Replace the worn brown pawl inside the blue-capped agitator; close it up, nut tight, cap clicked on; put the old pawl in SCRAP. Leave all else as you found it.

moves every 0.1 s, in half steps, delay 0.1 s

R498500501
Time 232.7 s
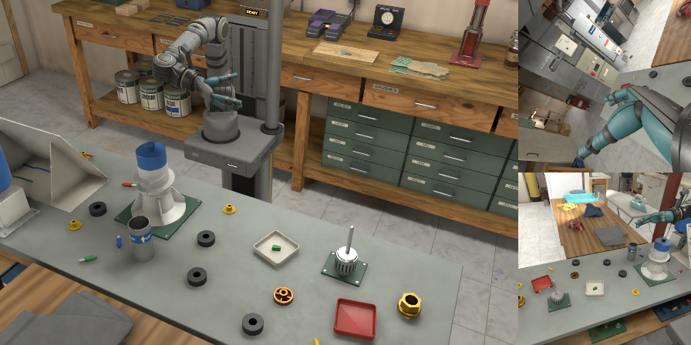C537 R489645542599498513513539409081t513490603i518589604m503590605e467637634

R498494501
R497482499e500484500
R497464499e500466500
R497448499e500450500
R498436501e500444500
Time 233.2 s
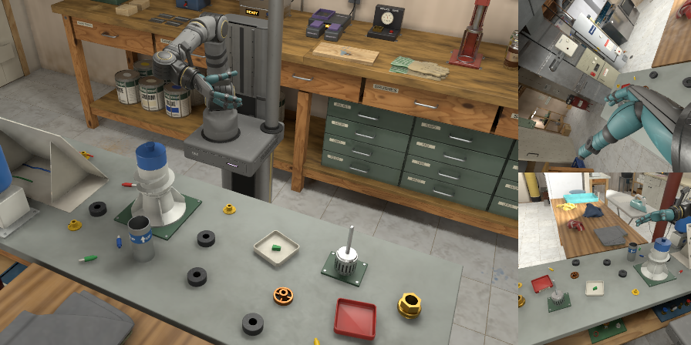C537 R489641542599498513513539409081t513490603i518589604m503590605e467632634

R500434500e500444500
R500440500e500444500
R497444499e500444500
R497444499e500444500
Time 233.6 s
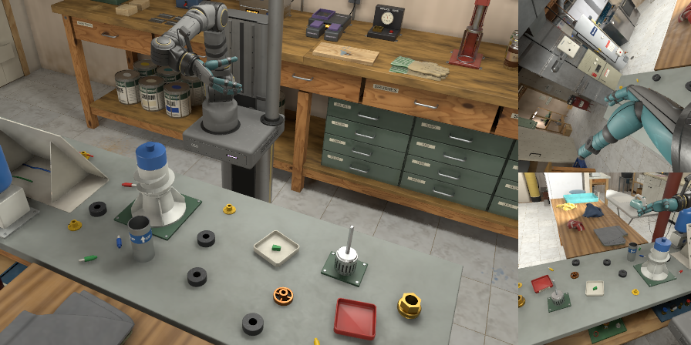C537 R489631543599498513513539409081t513490603i518589604m503590605e467623634

R497444499e500444500
R498450501e500444500
R498464501e500452500
hold
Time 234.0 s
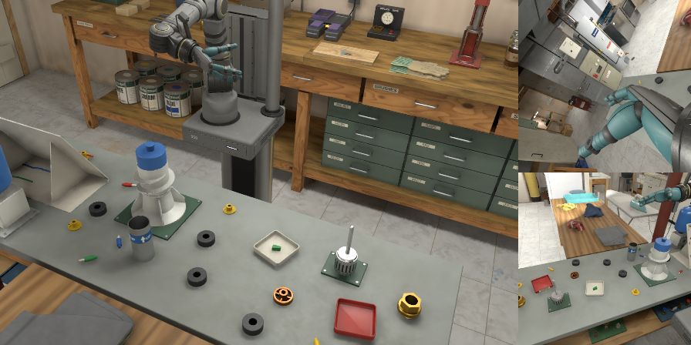C537 R489622543599498513513539409081t513490603i518589604m503590605e467614634

hold
hold
hold
hold
Ri499500500m500489500
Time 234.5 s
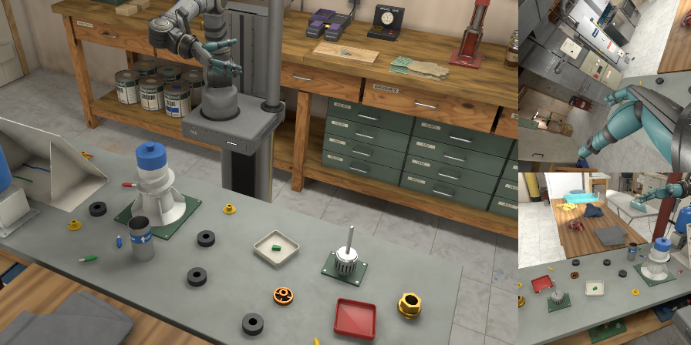C537 R489621543599498513513539409081t513490603i518589604m503590605e467612634

Ri497500500m500467492
Ri496500500m501452473
Ri496500500m502460461
Rm502480466
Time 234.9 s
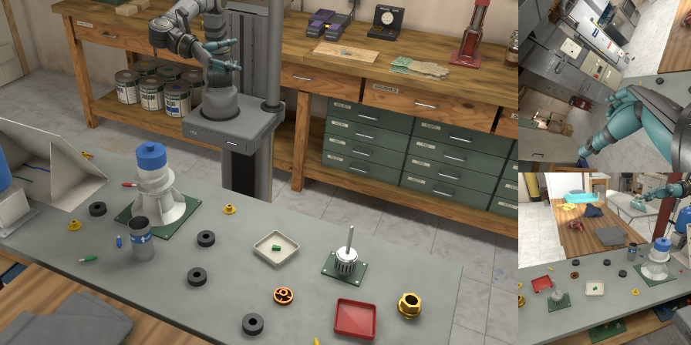C537 R489621543599498513513539409063t513490603i514589604m504542581e467612634

hold
Rm500499493
hold
R497500499
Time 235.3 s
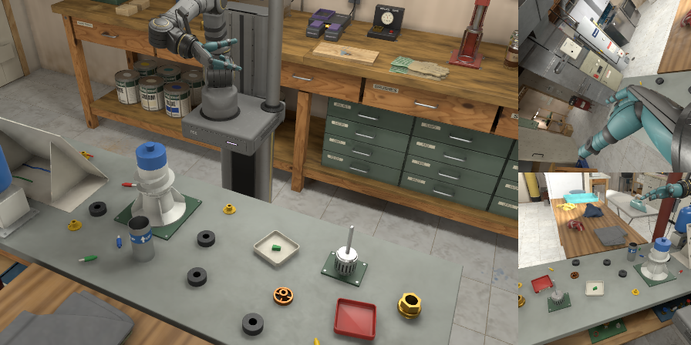C537 R489621543599498513513539409060t513489603i513588604m505537562e467612634

R500508500505500502500
R501524502518502506500
R503546503532504510500
R503570507548506517500
R501594513562510524500
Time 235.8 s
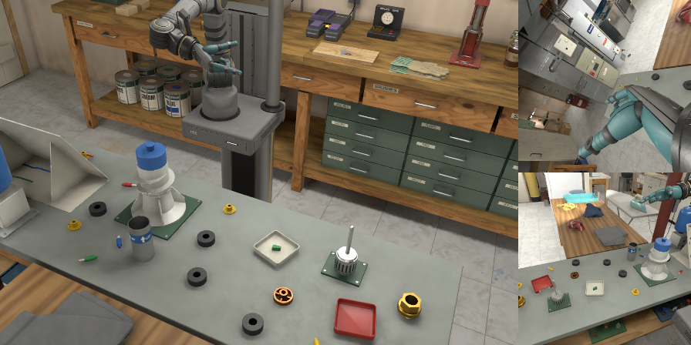C537 R490626543599500512510549414060t513489603i513588604m505537562e467612635

R493614520572516533500
R483630527580524543500
R467642535587532553500
R450646540586542562500
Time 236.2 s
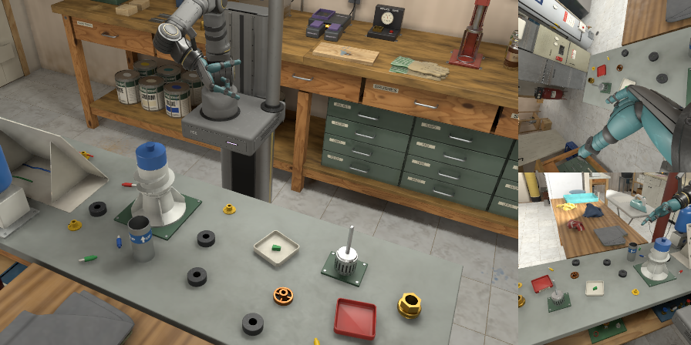C537 R489645546599515505491580441060t513489603i513588604m505537562e468612636

R428642545580552573500
R407630547568558582500
R388612544554562590500e513498510
R375586538539564594500
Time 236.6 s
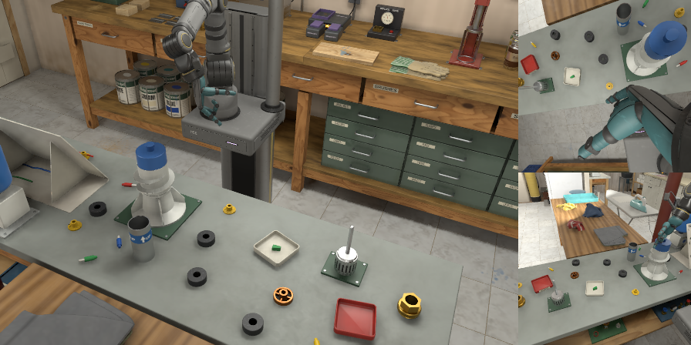C537 R477670553584554494446584489060t513489603i513588604m505537562e468612638

R369560528523564597500
R371532518507558595500
R379506506492550590500
R392484495480540584500
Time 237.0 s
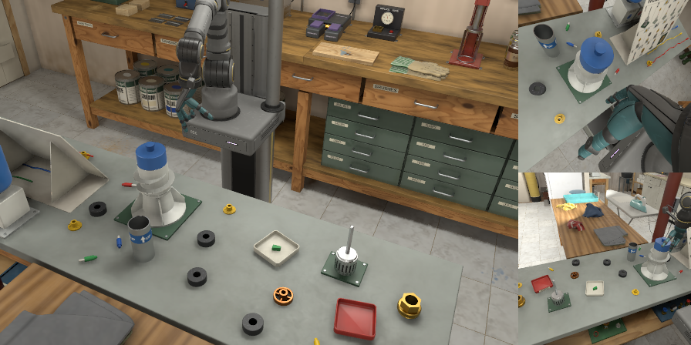C537 R454681557540589480413544524060t513489603i513588604m505537562e470612639

R410470485474530573500
R429464480470522564500
R446464479472514553500
R462466481476508540500
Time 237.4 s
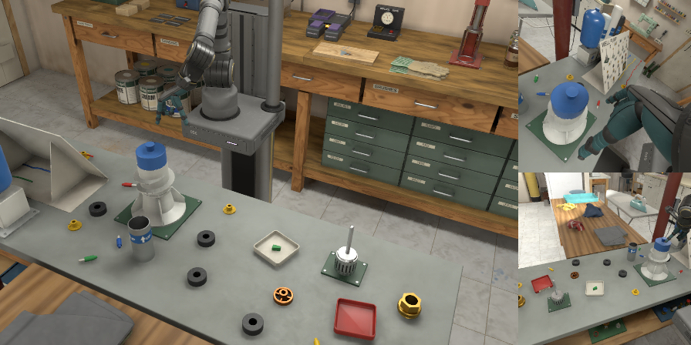C537 R438677555497593463407511536060t513489603i513588604m505537562e471612641

R475474487481504527500e510500504
R487484490489502515500
R494492496494502507500
R497498497
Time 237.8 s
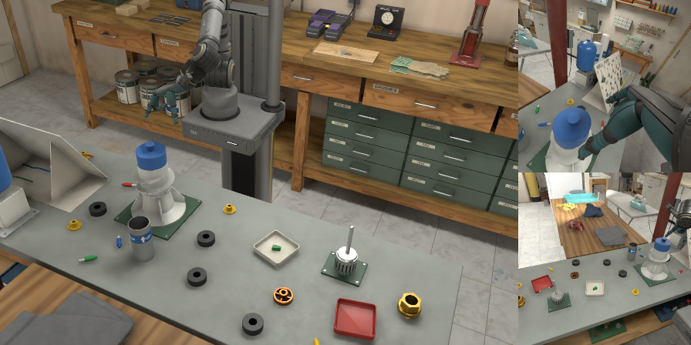C537 R434673552482587455407500538060t513489603i513588604m505537562e472612641

hold
hold
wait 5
R488516486t500505501i500495501
R477532471t500510501i500489501
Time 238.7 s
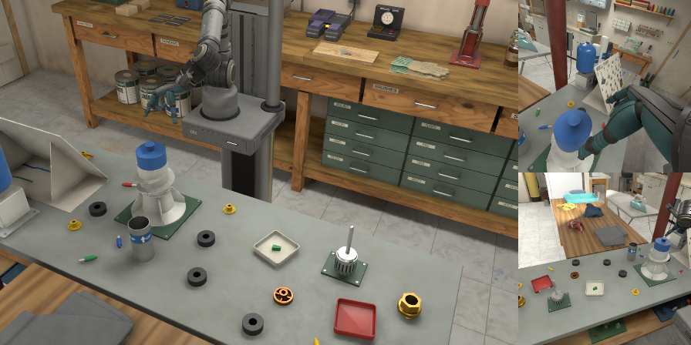C537 R434673552481587454408500538060t513490603i513587604m505537562e472612640

R470550458t500512501i500488501
R470558454t500513500i500492499
R475558461t500512500i500492499
R482554466t500504500i500501500
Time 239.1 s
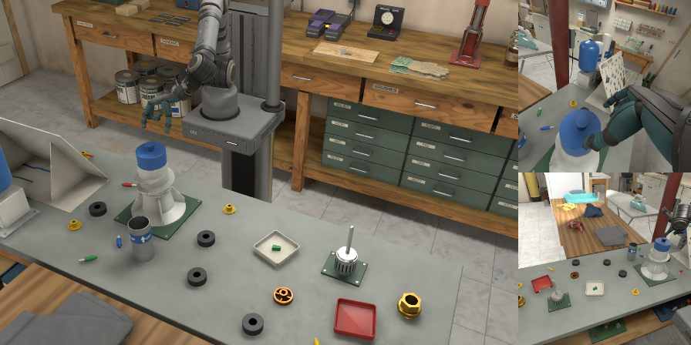C537 R430681546481587454408500539039t513504605i513574606m505537562e469613631

R487548473t501515499i501486499m500500499
R488542477t500501500i500498500m501500500
R491528484t500503500i500497500m500500501
R494514492i499501500m500500501
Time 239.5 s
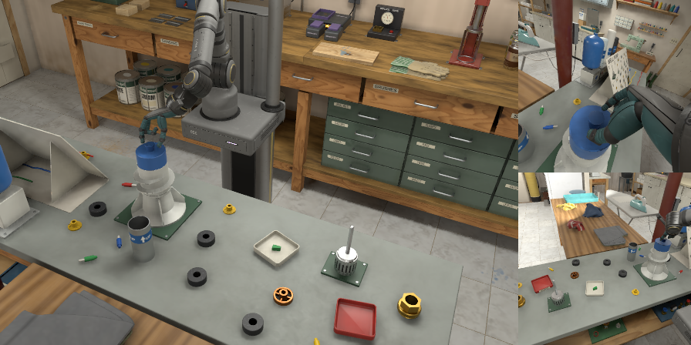C537 R427689541481587454408500539026t513513604i513566605m505537562e467614624

hold
hold
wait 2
Rt499505500i500495500
hold
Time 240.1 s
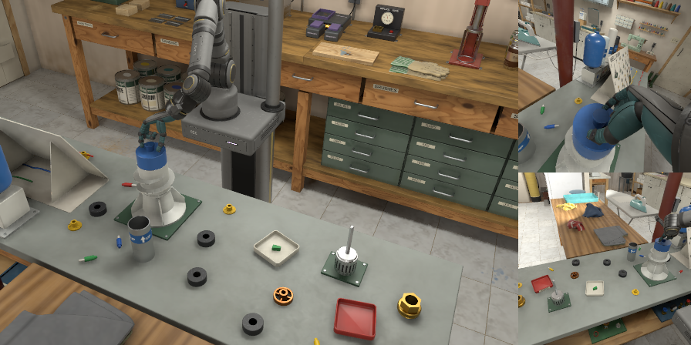C537 R427690540481587454408500538026t513512605i512566605m505537563e467614623

Rt500505500i500495500
Rt500505500i500495500
Rt500504500i500495500
Rt500504500i500495500
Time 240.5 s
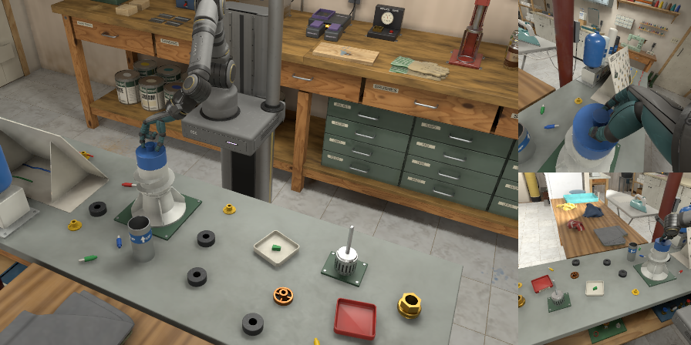C537 R427690540481587454408500538017t513518605i513560605m505536563e467614623

Rt500505500i500494500
Rt500505500i500494500
Rt500505500i501494500
Rt500502500i500500499
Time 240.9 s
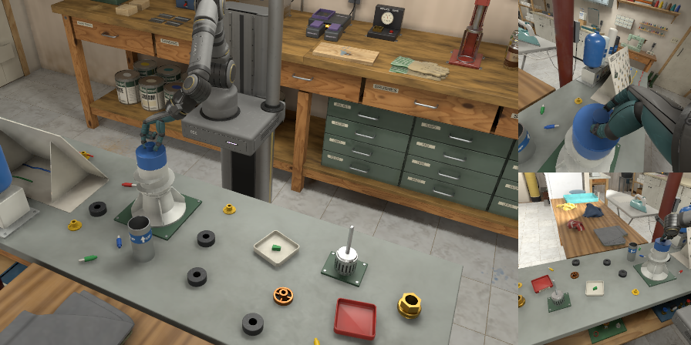C537 R427690540481587454408500538010t513523605i512555606m505537563e467614624

Rt500508498i501491497m500500499
Rt501516495i502483494m500500497
Rt502521492i504477491
Rm500500497
Rt502520492i504478491m500500497
hold
Rt502520493m500500497
hold
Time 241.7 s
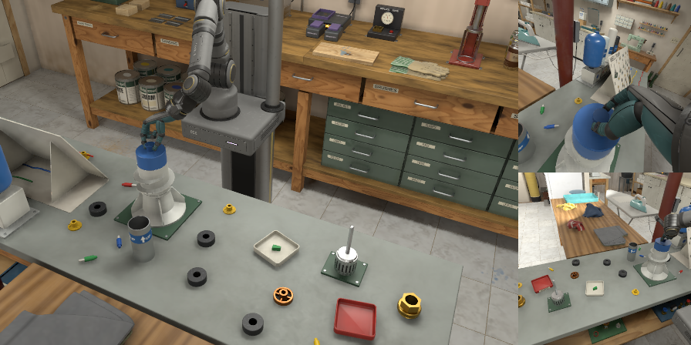C537 R427690540481587454408500539007t513525604i514553605m505537556e467614623

hold
Rm500500498
hold
R500498500
Rm500501498
R500496500
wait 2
R500494500
R500490500
R500486500
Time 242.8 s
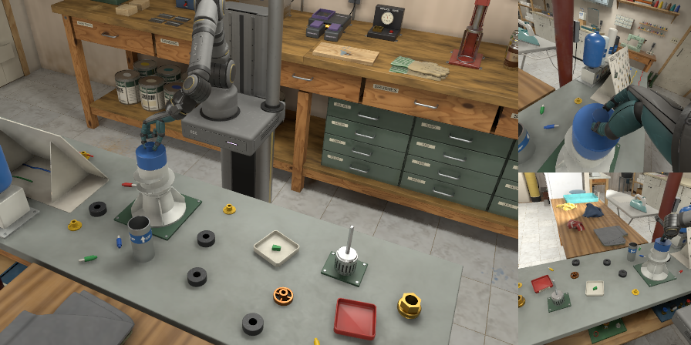C537 R427690540481587454408500539008t513525604i514554605m505538553e467614624

R498486501
R497486499
R497482499
R498472501
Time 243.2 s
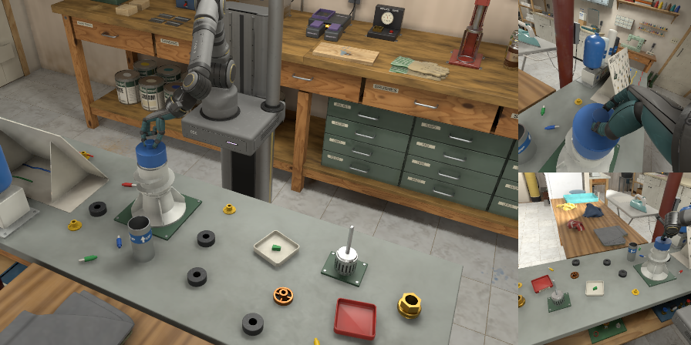C537 R427687540481587454408500538008t513525604i514553605m505538553e467614625

R498466501
R498470501t503520492
hold
hold
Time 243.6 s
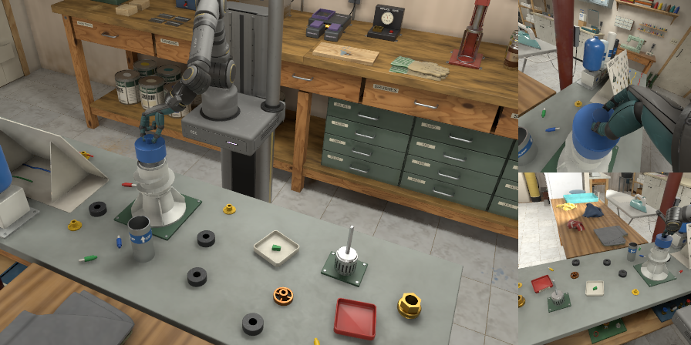C537 R427682540481587454408500538008t513525604i514553605m505538553e468614627

hold
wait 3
R498502501
hold
hold
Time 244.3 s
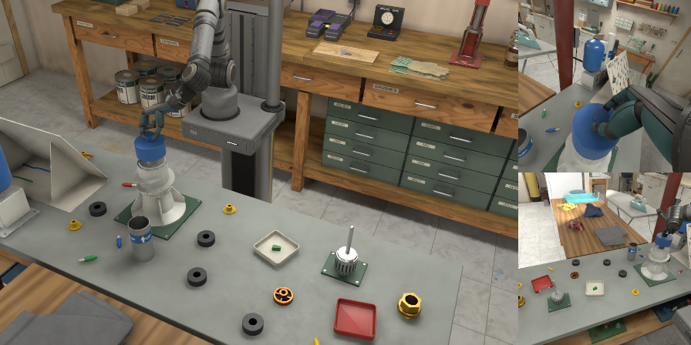C537 R427682540481587454408500538008t514525604i514553605m505538553e468614627

hold
R500468500t504520493
R510438498
R545424488
R584434478
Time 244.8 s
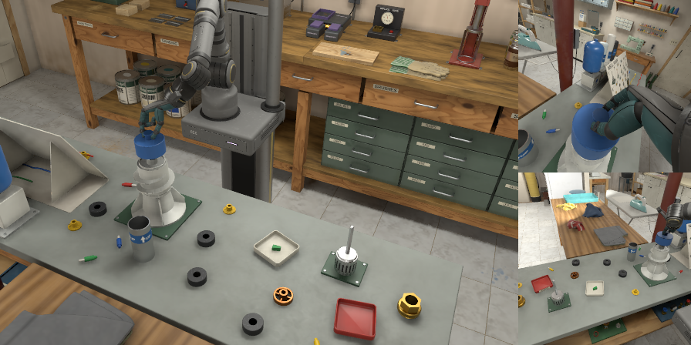C537 R428676540481587454408500538008t515525604i514553605m505538553e469613629

R614460468
R624488466
R613532471
R596574476
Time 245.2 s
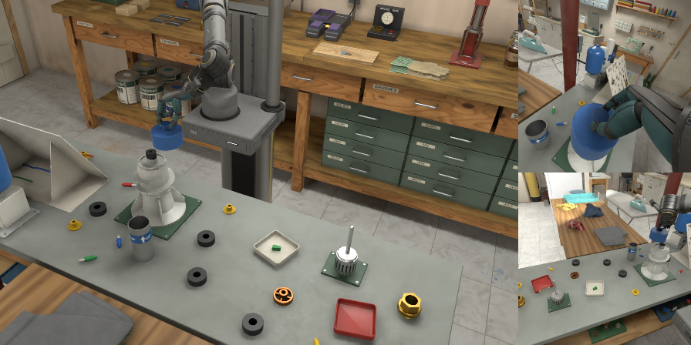C537 R446670535481587454408500538008t515525604i514553605m505538553e471614624

R572608481
R552628485
R539636488
R529638492
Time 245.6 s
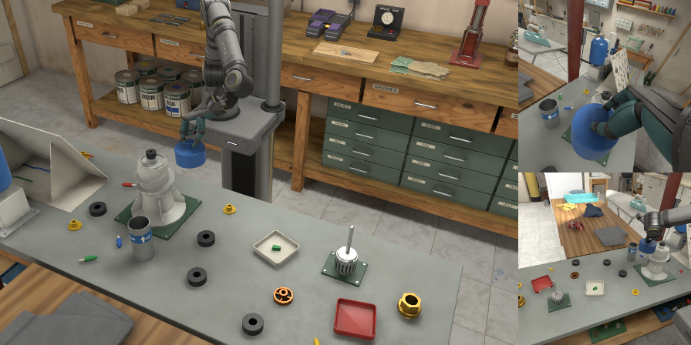C537 R458688532481587454408500539008t515525604i514553605m505538553e472618613

R524630495
R521624498e543538448
R519622499502498499500e585542459
R520626496t501520493e622554465
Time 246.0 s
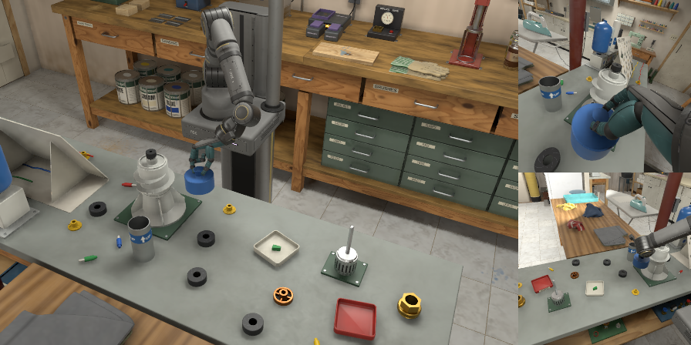C537 R463710531481587455408500538008t515525604i514553605m505538553e478625603

R519620494e626566470
R515606494e608570473
R509588496496500500500e582564479
R504570498e558554483
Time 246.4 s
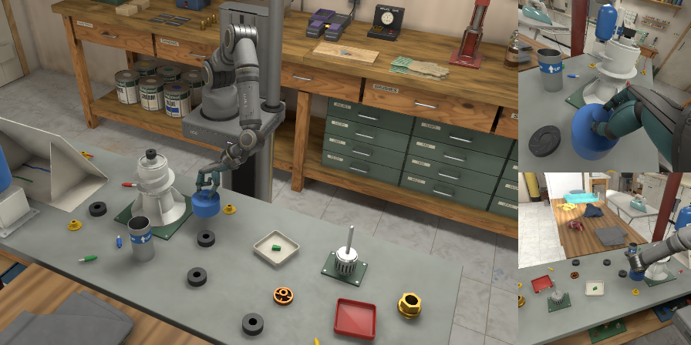C537 R466730530481587455407499538008t515525604i514553605m505538553e497636598

R500552500e536540487
R498530501500500500500e518524492
hold
hold
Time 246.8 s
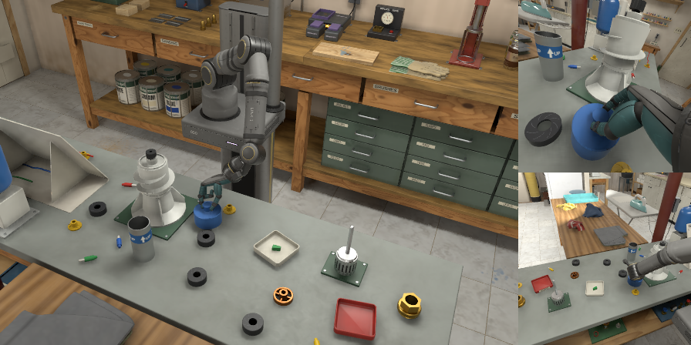C537 R467738530481587454408500538008t515525604i514553605m505538553e501641597

R498500501
hold
Rt501517495i501483494
Rt500506498i500493498
R498500501500502500500t501500500i501500500e507504501
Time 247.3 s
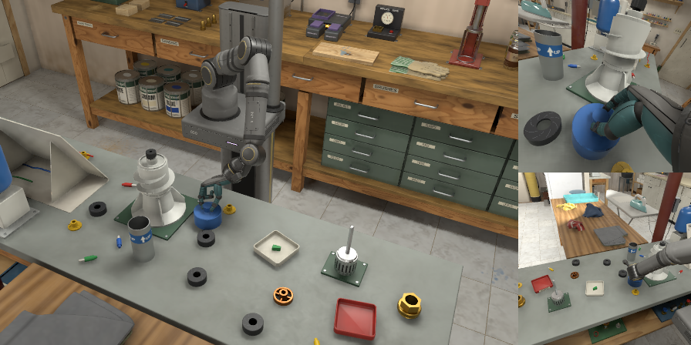C537 R467738530481587454407500538009t514524604i513553605m505538553e501641597

Rt501499500i501501500e512504504
R497500499500500500500t501499500i501502500
Rt500498500i500502500e513504505
R497496499499500498500t499495500i500505500m500500501
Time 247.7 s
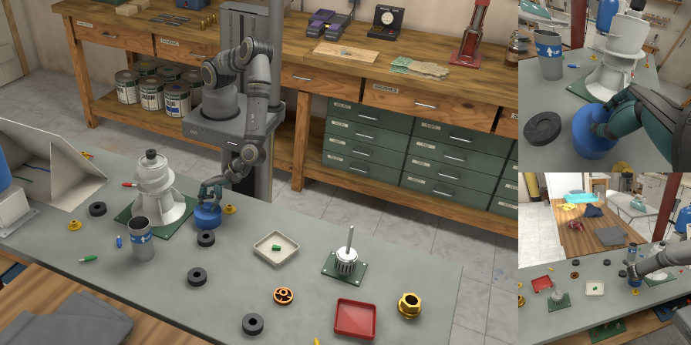C537 R467738530481587454408500538012t515522604i514555605m505538553e503642597

R498476501t498489500i499512500m500499504e513494516
R496448502502504499500t498491500m500498506e509480527
R486412503507516495500t499495500i499506500m500499506e489462526
R476386504513534490500t499499500m500500505
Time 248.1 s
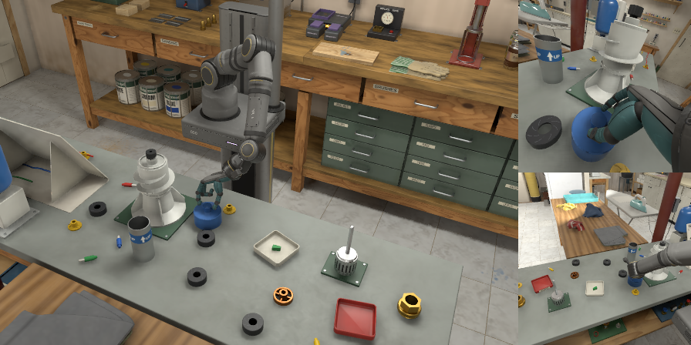C537 R466732530480587456409500541026t513513604i513566605m505536559e504639600

R463370504519550483500
R455366506522562480500m500500502
R444368510522568474500
R434374512521572472500m500500501
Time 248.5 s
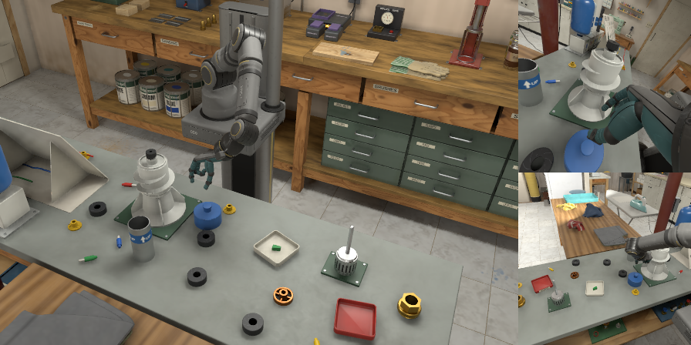C537 R460710532478593472426503567026t513513604i513566605m505536562e494633600

R416384517517574469500
R401398521515574468500
R383416527510574466500
R376432530506572467500
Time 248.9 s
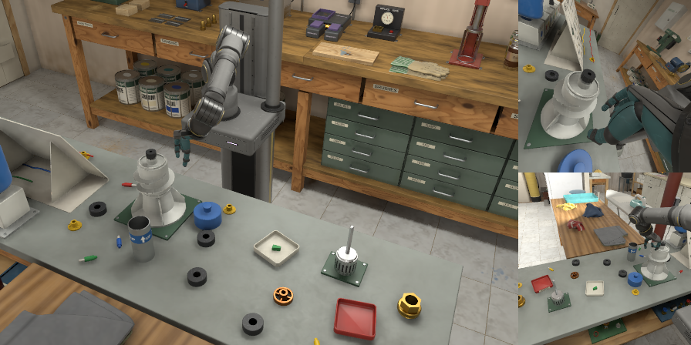C537 R445692535487598488462506592026t513513604i513566605m505536562e481634593

R382450529503564471500
R400462526501552476500
R434476519499534483500
R465488510
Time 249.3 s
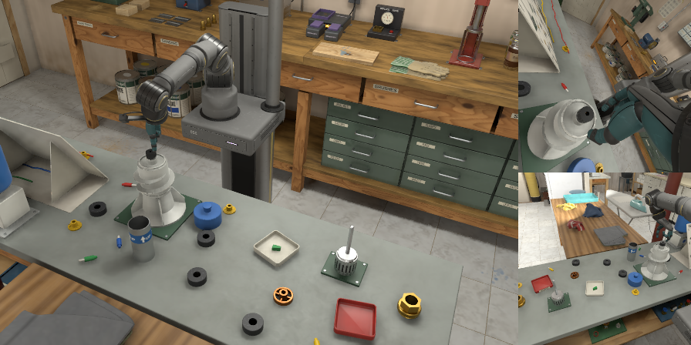C537 R428685540499600491494509599026t513513604i513566605m505536562e466639589

hold
R496498502500502500500
hold
hold
Ri500501500
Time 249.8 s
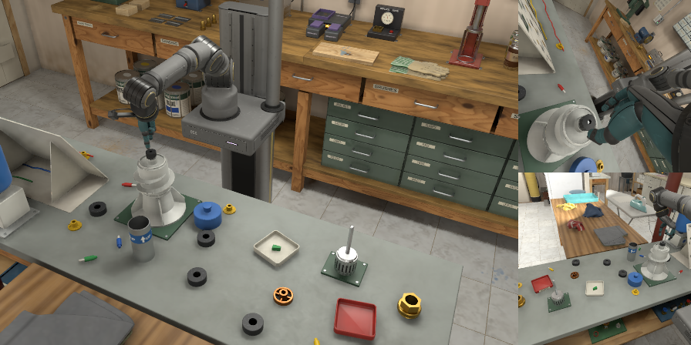C537 R427685540500600491497509600026t513513604i513566605m505536562e464639588

R500500500t500495501i501506501m499501508
Rt500487501i503514501m499507525
Rt500481499i505519499m499531539
Rt500482498i504516498m500551533
Ri502510498m501540518
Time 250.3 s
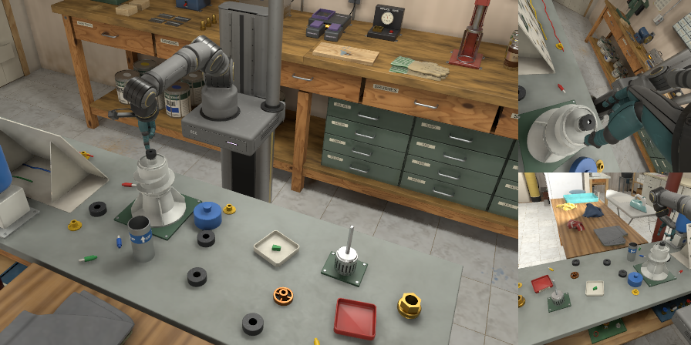C537 R427685540500600491497509600056t513499605i517582606m504552596e464639588

Ri503505499m501526503
Rm501511500
Ri502500500
Rm500503500
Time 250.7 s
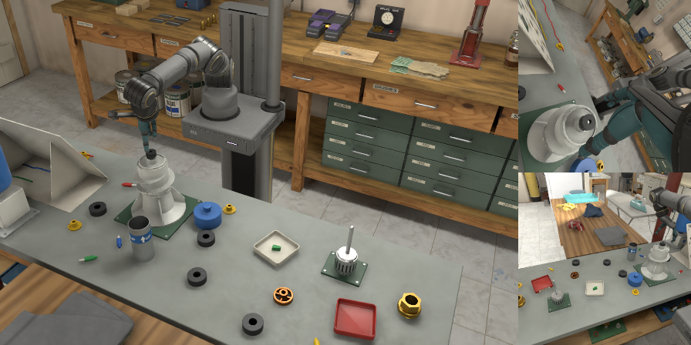C537 R427685540500600491497509600081t513490603i520590604m505588606e464639588

R498510501t500509501i500495501m500494499
R498530501t500515501i500490501m500488499
R500548500t500515501i500486501m500489500
R500556500t500512500i500488500m500488500
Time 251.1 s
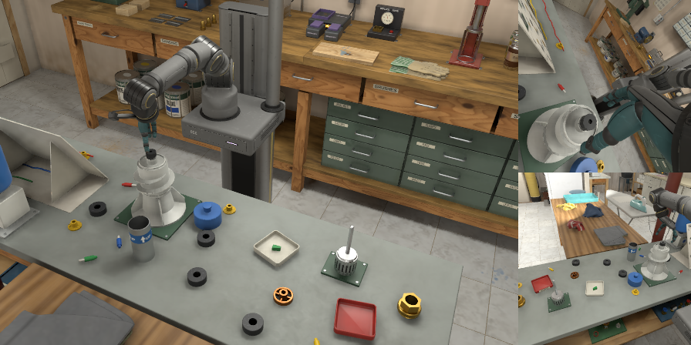C537 R427688540500600491497509600068t513500605i520581605m505581605e465640588

R500548500t500505500i500489500m500488500
R498530501t500506500i500496500m500493500
R498514501i500495500m500495500
Rt500503500i500499500m500499500
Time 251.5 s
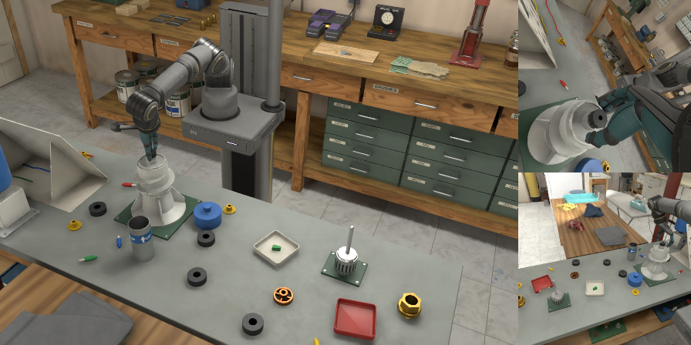C537 R427695540500600491497509600048t513509605i520570606m505569605e466640588

Rt501509499i500495499m500496499
Rt500499500i500499500m500499500
Rt500507500i500496500m500496500
Rt500502500i500496500
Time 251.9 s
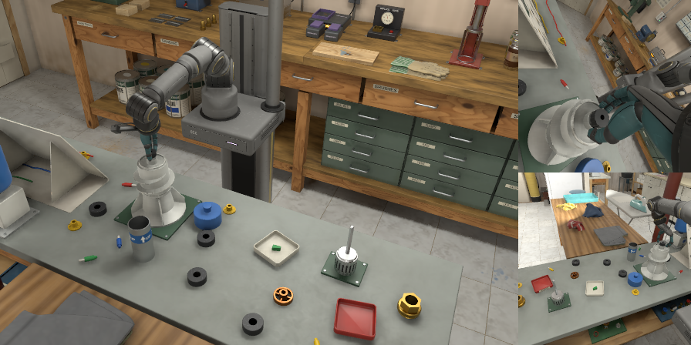C537 R427695540500600491497509600041t513514604i520567605m505567605e466640587

Rt500504500i500495500m500496500
Rt500504500i500495500m500496500
Ri500495500m500496500
Rt500504500i500495500m500496500
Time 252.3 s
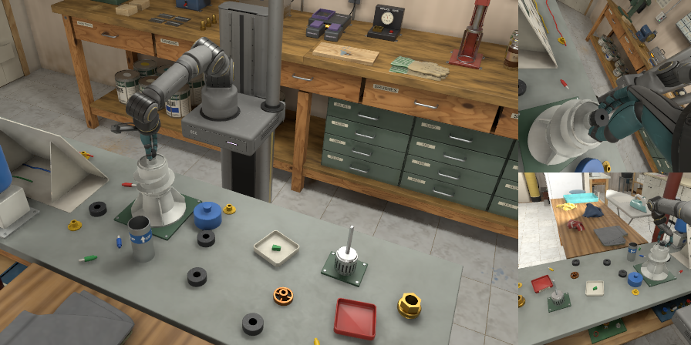C537 R427695540500600491497509600031t513518605i520561605m505562605e466640587

Rt500504500i500495500m500496500
Rt500504500i500501500m500496500
Rt499500500i500501500m500496500
Rt500507498i499495499m500498499
Rt501514496i499491498m500495498
